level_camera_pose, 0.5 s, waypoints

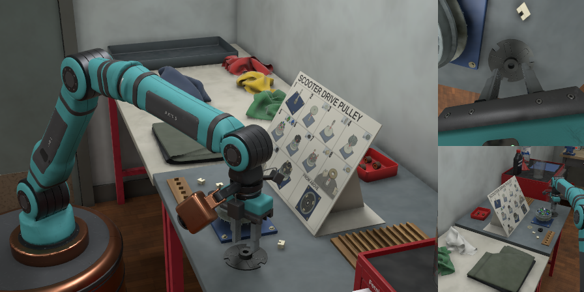R 52 742 1113, 0 100 0, 75 0 -66, 41. Base. Camera 786, 0 42 91, 100 1 0
R513685528500600500575500434041 B500500500

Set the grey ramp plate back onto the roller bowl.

R513692528
